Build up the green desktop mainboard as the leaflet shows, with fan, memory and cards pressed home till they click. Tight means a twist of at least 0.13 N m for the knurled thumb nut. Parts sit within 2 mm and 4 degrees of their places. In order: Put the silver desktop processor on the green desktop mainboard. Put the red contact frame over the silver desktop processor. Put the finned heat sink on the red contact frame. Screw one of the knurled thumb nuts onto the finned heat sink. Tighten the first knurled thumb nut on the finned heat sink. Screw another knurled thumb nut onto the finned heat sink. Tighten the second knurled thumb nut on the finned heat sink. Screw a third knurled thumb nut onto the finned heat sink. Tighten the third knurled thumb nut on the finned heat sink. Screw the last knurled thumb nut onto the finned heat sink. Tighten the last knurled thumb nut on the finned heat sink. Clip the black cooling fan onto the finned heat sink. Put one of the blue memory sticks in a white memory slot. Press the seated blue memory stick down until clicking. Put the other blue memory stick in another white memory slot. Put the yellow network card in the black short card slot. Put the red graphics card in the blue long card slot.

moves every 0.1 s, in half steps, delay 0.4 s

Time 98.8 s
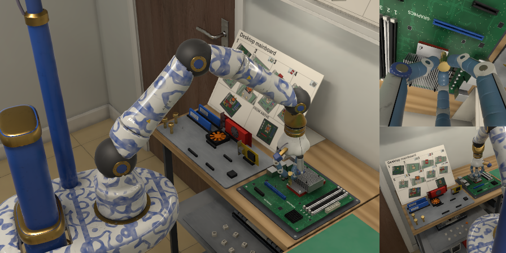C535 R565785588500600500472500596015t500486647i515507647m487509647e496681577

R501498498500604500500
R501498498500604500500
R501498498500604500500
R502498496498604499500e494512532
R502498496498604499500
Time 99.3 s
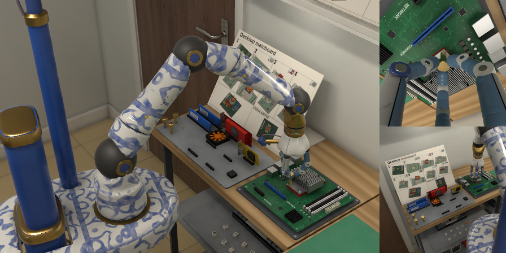C535 R565785588500600500565500576015t500486646i515507647m487508647e494683585

R501498498500606500500t500510495i484496492m512493493
R502498496500606500500
R502498496500604500500e494518532
R502498496500604500500
R502498496500604500500
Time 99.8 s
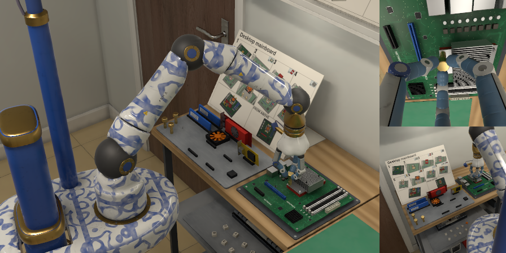C535 R565785588500600500599500488015t500485646i514506647m487507647e492685593

R502496496498604499500
R502496496498604499500
R502496496500604500500e496524529
R502496496500604500500i487494493m515494493
R501496498500604500500
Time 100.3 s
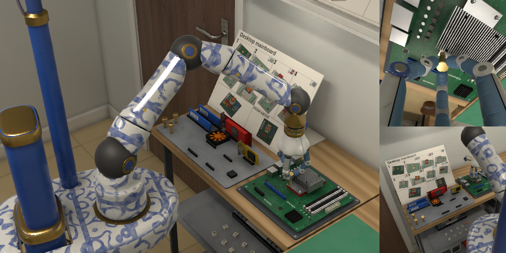C535 R565786588500600501545501410014t500485646i513507647m486506647e491690600

R502496496500604500500
R502496496500604500500
R502496496498606499500e497528525
R502496496500604500500
R502496496500598500500
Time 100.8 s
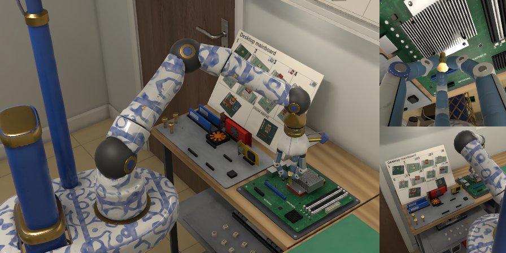C535 R565786588500600500450500413015t500485646i513508647m485507647e490696608

R502496496500562500500
Ri488491493m516493492
hold
hold
R501496498498496499500t500504498i493496496m508496496
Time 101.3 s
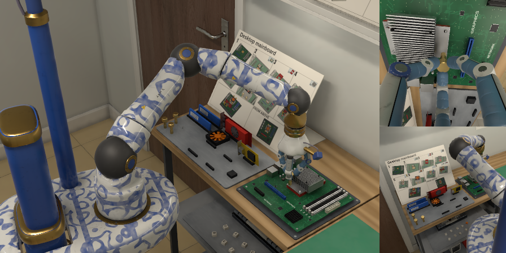C535 R565786588500600500400500493015t500486646i513508647m485508648e490703613

R500496500497486501500t500501500i499500500m500499500
R498498499499450502500t500499500i501500500m499500500e500494496
R499498497500414500500t500498500i501500500m499501500
R498498499500400500500t500498499i502500499m499502499
R496500498499398502500t500497499i503501499m499502499
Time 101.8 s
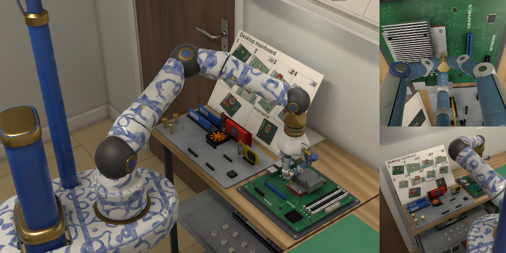C535 R565786588500600500400500500015t500486646i514509647m485508648e490703614

R498500499499398502500t500497500i503502500m498502500e500478480
R498500499500398500500
R498500499502398501500m498501500
R498498499502398501500m500500499
R500498500500398500500e501480478
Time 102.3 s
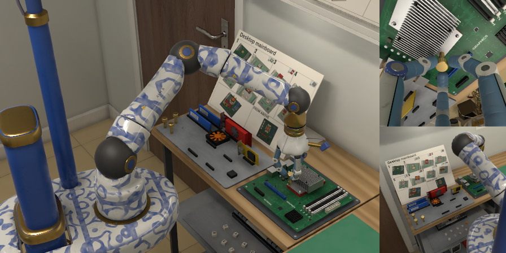C535 R565785588500600499431499427022t500482646i516510647m483510647e490698610

R498500499500398500500
R499500497500398500500i500499500
R501498498500398500500
R500500500499398502500
R500500500499398502500t500499501e506488476
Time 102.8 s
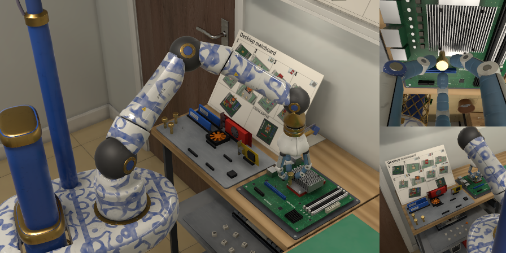C535 R564785588500600499521499402025t500481646i517511647m482511647e490692603

R501500498502400501500
R501498498502400501500t500499500
R500498500502398501500
R500500500500398500500
R500500500500398500500e505492478
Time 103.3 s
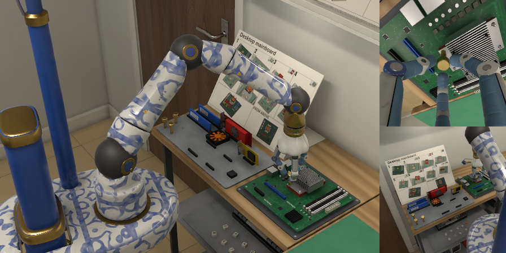C535 R564785587500600499592500462025t500480647i517510647m482510647e492687596

R500500500499398502500
R502500501499398502500i500500499
R502498501502398501500
R502498501502398501500
R500500500500398500500
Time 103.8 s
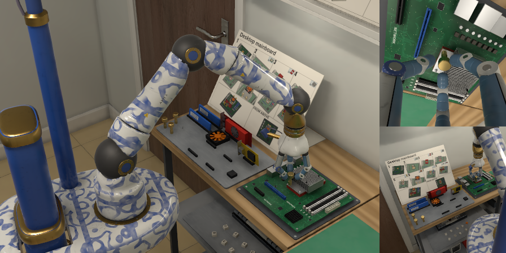C535 R565785587500600500584500555025t500479646i518510647m482510647e493683588

R499500502500398500500e505496480
R499498502502406501500
R500498500500442500500
R500500500500480500500
hold
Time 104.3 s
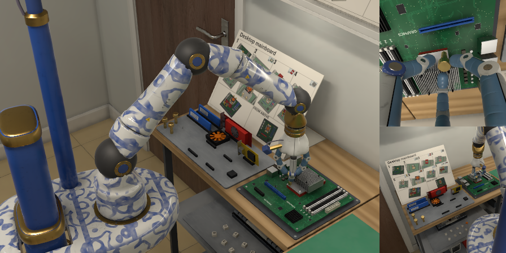C535 R565785587500600499503501600025t500479646i517510646m482510647e495682580

R500500500
R501500498500502500500t500502500i498499500m503498500
R501500498500512500500t500505500i497498500m504497500
R498500499501528498500i497498500m505497500
R498500499501558498500t500505500i499499500m505497500
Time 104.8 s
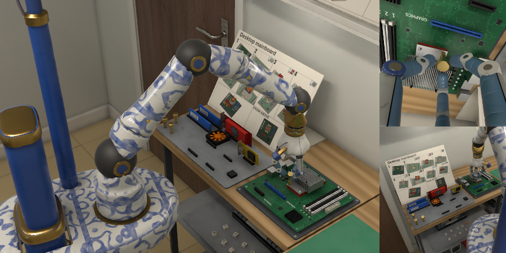C535 R565785588500600500467500595025t500479646i517510646m482510647e496681577

R500500500500588500500t500505500i501501500m501500500
R501500498500600500500t500501500i499500500m502499499
R499500497500602500500t500503498i494497497m507495496e492506532
R498500499500602500500t500506496i487494494m511493494
R500500500500602500500t500509495i485493492m513492493
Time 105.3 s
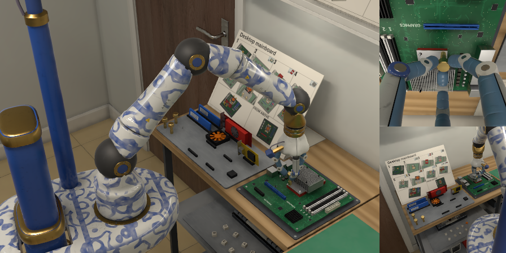C535 R565785587500600500500500600017t500485647i516508647m486509648e495681579

R498498499500604500500
R499498497500604500500t500508496i485495493m511493494
R501498498500602500500
R501498498500602500500e494514532
R501498498500602500500
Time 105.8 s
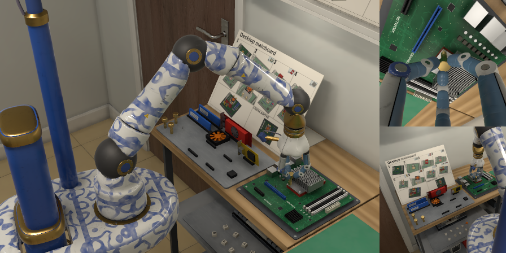C535 R565786587500600500582500557015t500486646i516507646m488508646e493683586

R501498498498602499500
R501498498500604500500
R501498498500604500500
R502498496500602500500i485497494m511494495e495520531
R502498496498602499500
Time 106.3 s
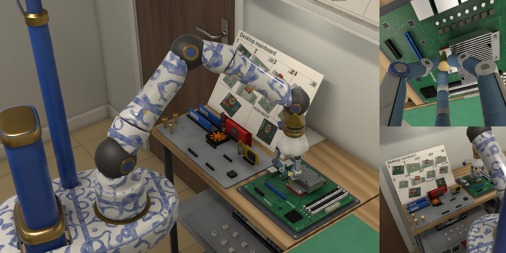C535 R564786588500600500593500464015t500486646i516506646m488507646e492686594

R502498496498602499500
R502498496501604498500
R500498496501604498500
R502498496500602500500e497526527
R502498496500602500500
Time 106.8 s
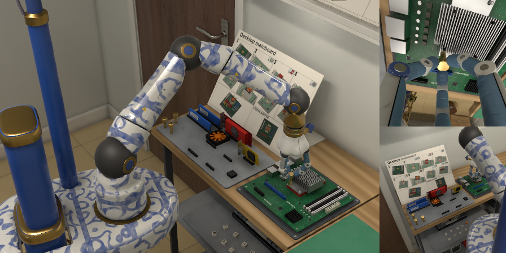C535 R564786588500600500523500403015t500485646i515506646m487506647e491691602

R502498496498602499500t500510495i488496493m512496493
R502498496500602500500
R502498496500602500500e501528522
R500498496500604500500
R500496496500596500500
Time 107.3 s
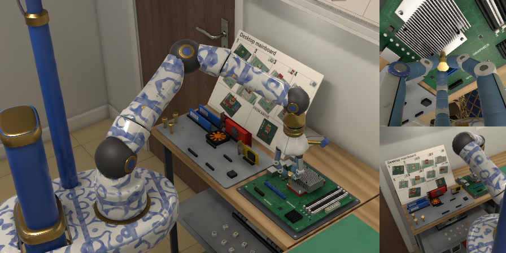C535 R565786588501600500432501427015t500485646i514507646m487506647e490697609

R500496496500560500500
hold
Rm512492493
hold
Rt500506497i490497495m509493495
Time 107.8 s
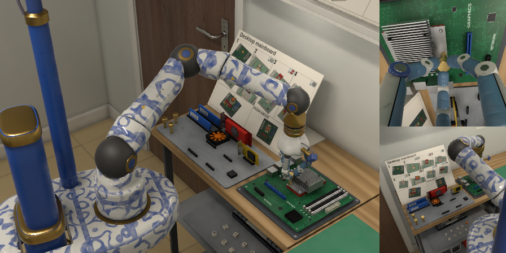C535 R565786588501600500400501508015t500486645i514507646m487509647e490704614

R498496495499496502500t500502500i497499499m503498499
R498496495499486502500t500499500i501500500m500501500
R497498497499448502500t500499500i501501500m499501500
R496500498499410502500t500498499i502501500e502482486
R496500498501394503500i502501500m500501499
R498500499502390501500i501500500
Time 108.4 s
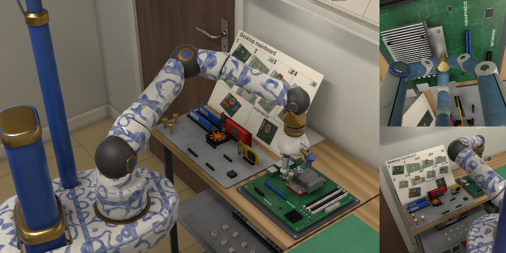C535 R565786588500600500401500510016t500485646i515507646m486509647e490704614

R498498499500390500500e501474478
R498498499500390500500i499500500
R497500501502390501500t500502499
R499500497502390501500t500503499e503478475
R499500497500392500500
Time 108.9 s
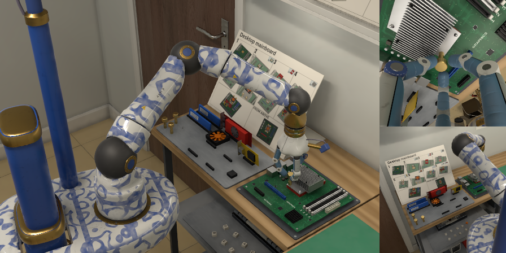C535 R565785587499600500428500431021t500482646i517508646m485510647e490699610

R498500499500392500500
R499498497502390501500t500503499
R499498497502390501500i500499500
R501500498502390501500e505484474
R500500500500390500500i500497499
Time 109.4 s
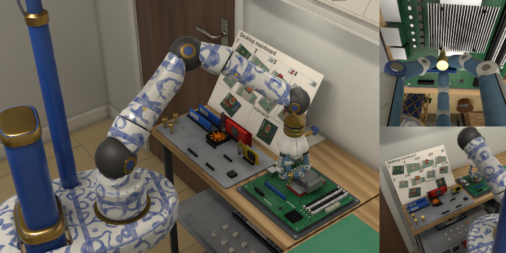C535 R564786588499600499523500403020t500482646i516509646m485510647e491692603

R500500500500392500500t500502499
R501498498502392501500
R501498498502392501500i498497499
R500500500502390501500
R500500500500390500500t500499500i497496498e506492476
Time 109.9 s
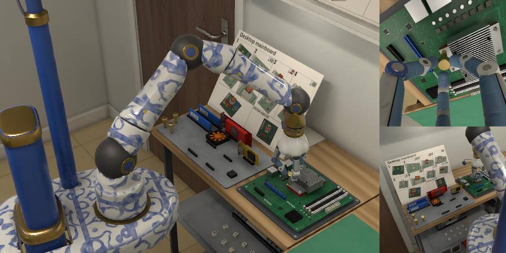C535 R564785587500600499596500471020t500484645i517510646m485510647e492687595

R500498500500390500500t500499501i497497498
R500498500502390501500i496497498
R500500500502398501500t500499501
R500504500500436500500
R500506500
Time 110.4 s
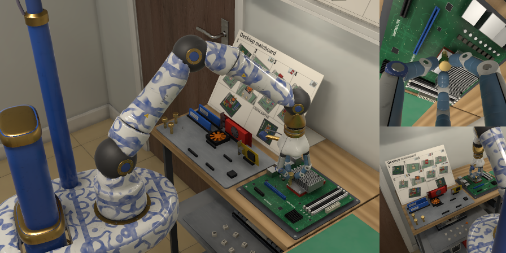C535 R565785587500600500574501568020t500484645i518508646m485510647e494683587

Ri498499500
Ri498500500
hold
hold
R501502503t500503501i501503501m500499500
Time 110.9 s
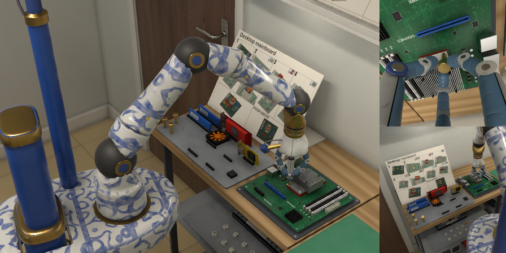C535 R565786587500600500523500597019t500483646i516507645m484511647e495682581

R503502503498502499500
Rt500504501
R499500502500504500500t500503498i496498498m505496498
Rt500510494i486492493m514491493
R499500502500506500500t500517490i479488487m521487487
R500498500500522500500t500518489i478488486m522487485
R500498500501538498500t500518490i479489487m521488486
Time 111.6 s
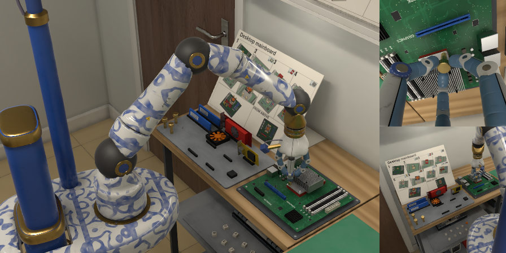C535 R565786587500600499525501597019t500485647i516509646m484510647e495682582

R500498500501546498500
R500498500500548500500e495506520
R499498502500548500500
R499498502500548500500t500512494i483494492m513490492
R500498500500548500500t500513493i481494490m514488490
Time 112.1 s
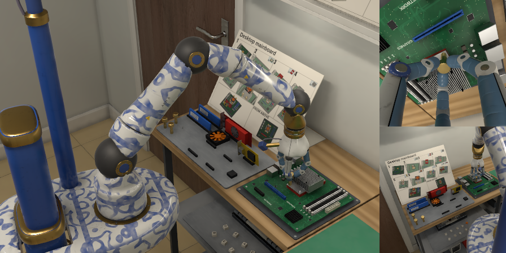C535 R565787587500600500544500590014t500487646i515507645m487508645e495682583

R500498500500548500500t500512494i483496492m512489492
R500498500498548499500
R500498500500546500500
R500498500500534500500t500512494m511488492
R500498500500524500500i481496491m512487491
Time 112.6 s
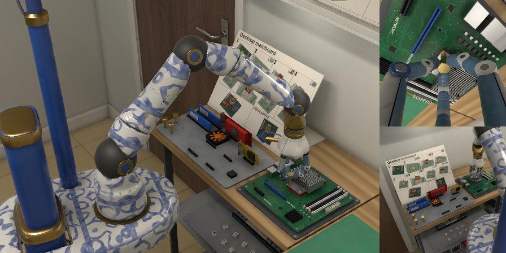C535 R565787588500600500579500561014t500486646i515506645m488509645e494684587

R500498500500518500500t500514492i479495489m515486489
R501498498500516500500t500516491i477494487m517484487
R501498498500516500500t500517490i476493486m518483486
R500498500499518497500i475494486m517483486
R500498500499530497500
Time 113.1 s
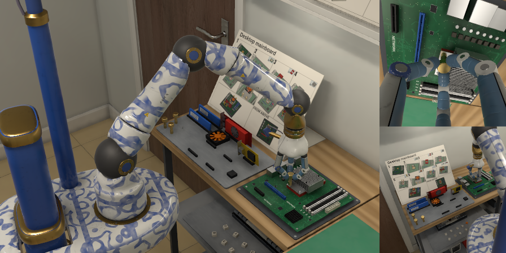C535 R565787588499600500595501532014t500486646i515506645m488509646e493685590

R501498498500538500500
R501498498500526500500
R501498498500510500500
hold
Rt501517491i474495486m516482486
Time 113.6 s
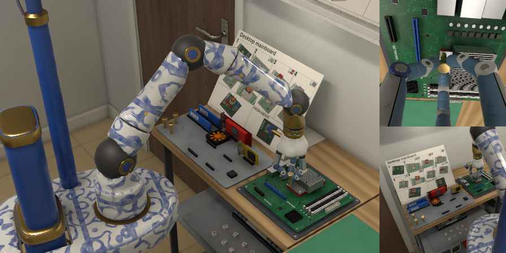C535 R564787588500600499599500511014t500487646i515505645m488509645e493685591

Rt500513493i480496490m513486490
Rt500504498i493499497m504495497
Rt500499500i501500500m499500500
Rt500499500i501501500m499501500
Rt500499500i501501500m498501500
hold
Rt500500499
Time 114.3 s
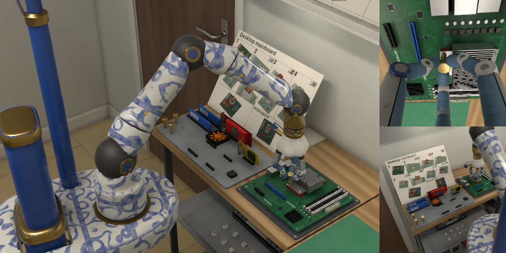C535 R565787588500600500600500503015t500486646i516505645m488509645e493685592

Ri499501499
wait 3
R490478508498500495500t500498500i501502500m498501500
R478460519497498488500
R458464534495496478500t500497500e423454516
R445480543493494471500t500497501i500501501m498500501e404452518
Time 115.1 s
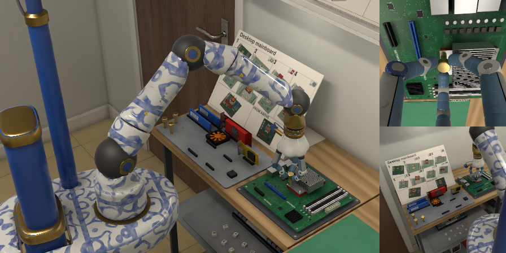C535 R565787587500600500600500503020t500483646i518507645m486510646e493685592

R439490547494494464500i500501501m498500501e400454512
R442494546495494463500t500498501i500501501m498500501e404462509
R442496546497492463500m498500500e407474511
R439498549498492464500i500501500
R434498554503492464500
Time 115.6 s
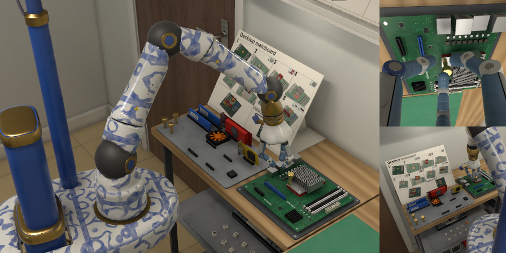C535 R556780596519598496598481506025t500480646i519509646m483511646e477676594

R429498560505490465500i500501500
R424498562506488472500
R420498567509486480500
R421500570510484492500
R421500570510484502500
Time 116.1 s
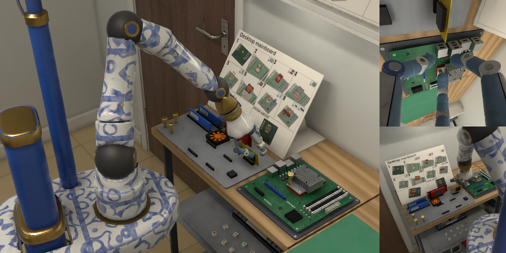C535 R540779609552586499585449513027t500479647i519511646m481511646e451669597

R421500570508486510500
R421500570507486514500
R422500570503484523500
R425500569499486532500
R431498566493488534500
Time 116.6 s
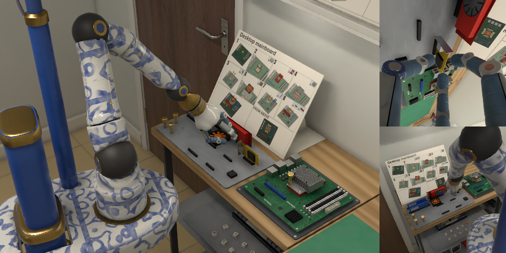C535 R518778628559579514577439518028t500479647i519511646m481511646e429671599

R434498565491488535500
R437498562488490536500
R438498560484490537500
R438500560483490534500e512524547
R442502557483492532500e508532552
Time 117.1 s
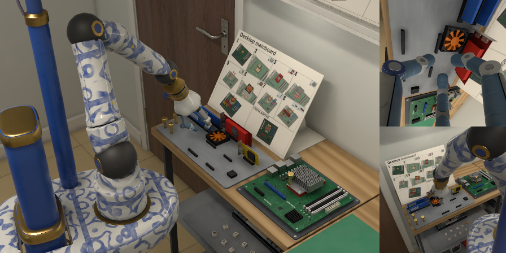C535 R497778647537591518587459528028t500478647i519511646m481511646e426669594

R448504551484494526500e509532548
R457506542487494520500e508528541
R472512527492496514500
R485516515
R495512506
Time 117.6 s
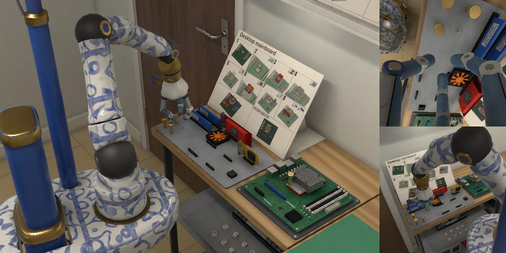C535 R479779662508600506592490539028t500478647i519511646m481511646e429673604

hold
R500500500499500502500
hold
hold
R497512497
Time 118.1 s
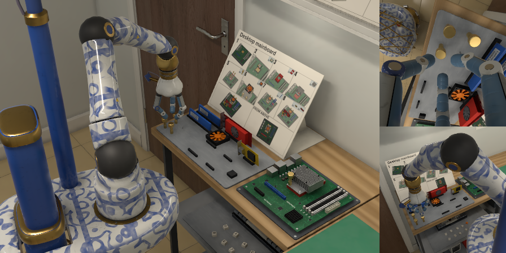C535 R474782667501600500591499541028t500478647i519511646m481511646e430679611

R494526495
R495534498
R498532499503498499500
R501526498
R501518498
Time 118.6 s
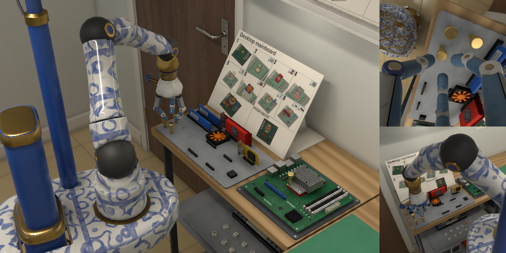C535 R473784667500600500591500541028t500478647i519511646m481511646e431679612

hold
R500502500
hold
hold
Rt500503500i499499500m502499500
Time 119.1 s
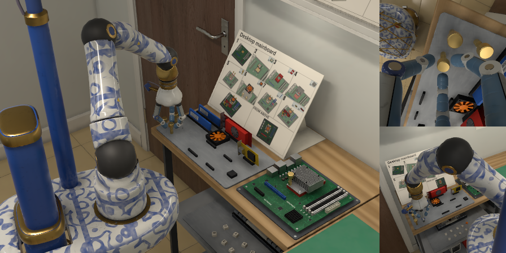C535 R473791667500600501591500542028t500478647i519511646m481511646e431682614

Rt500505500i497498500m504498500
Rt500505500
Rt500505500i496498500m504498500
Rt500505500i496498500m504498500
Rt500505500m504498500
Rt500502499i498499499m502498499
Rt500505497i494496496m506496496
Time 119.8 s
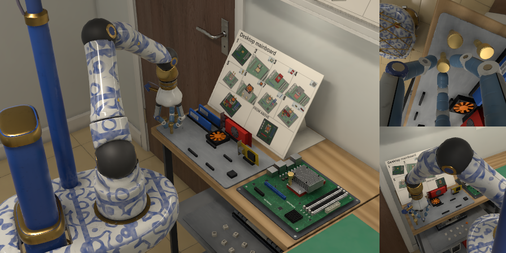C535 R473791667500600501591499542021t500483647i517510646m484509646e431682614

Rt500508495i490494494m510493494
Ri490494494m511494494
Ri490494495
hold
hold
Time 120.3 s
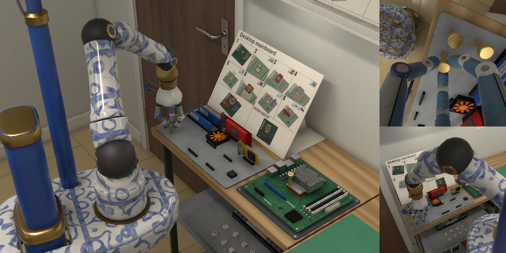C535 R473791667500600501591499542016t500486647i515509646m486508647e431682614

R500486500
R500472500
R506460496500498500500
R513454490499494502500
R527450484499488502500
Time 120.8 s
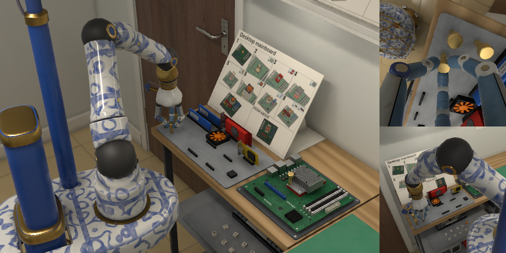C535 R473791667500600501591499542015t500486646i514508646m487508646e431682614

R543450473498484499500
R558458463498480499500e524480476
R571468455500476500500e531484479
R578476449500474500500
R581480446500472500500
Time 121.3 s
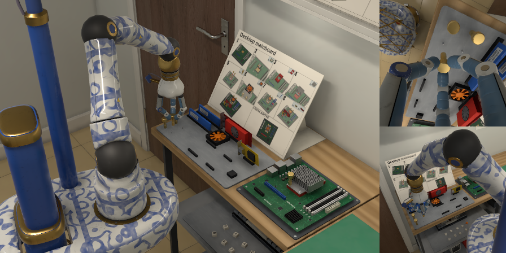C535 R476780665500600501589500546015t500486646i514508646m487508646e433677609

R583486447498470499500
R583490447498470499500
R583492447498470499500
R583492447500470500500
R583494447500468500500e543506497
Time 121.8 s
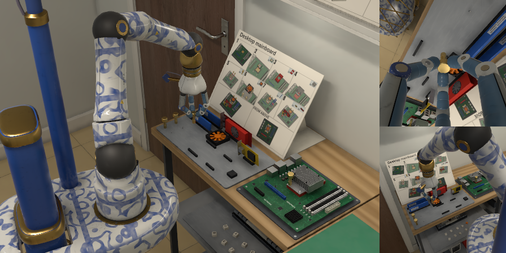C535 R495772652500600501576499565015t500486646i514508646m487508646e443671602

R583496447498466499500
R583496447499466497500
R584496445501468498500
R582498445500468500500
R583498447500466500500i490495495m509493494
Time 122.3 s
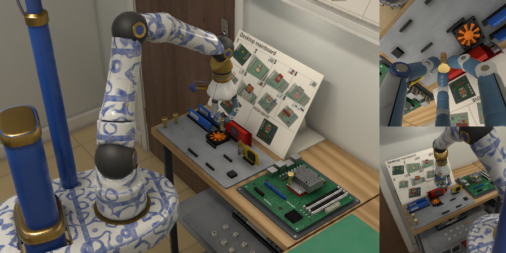C535 R518770638499600500554500584015t500486646i514508646m487508646e455671600

R583498447501466498500
R583500447501468498500
R583498447499470497500e558526493
R583498447498470499500e559530491
R583500447500470500500e562532484
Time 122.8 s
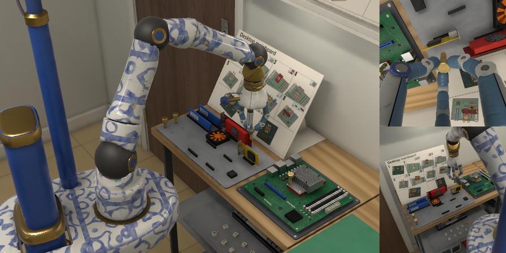C535 R541769623499600500524500597015t500486646i514508646m487508646e470675598

R584500445501470498500e564536478
R584500445501472498500e563540476
R582500449501474498500
R582500449501476498500
R576504453501480498500
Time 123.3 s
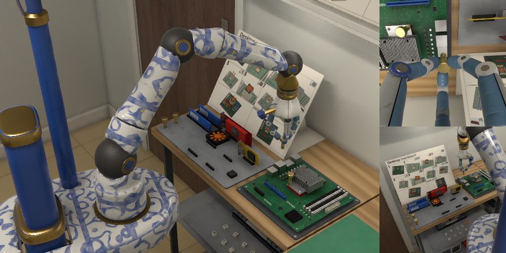C535 R564769608499600499495501600015t500486646i514508646m486508646e487683595

R553520465501486498500
R529536480501492498500
R511544494
R504546500m509495495
R500540500
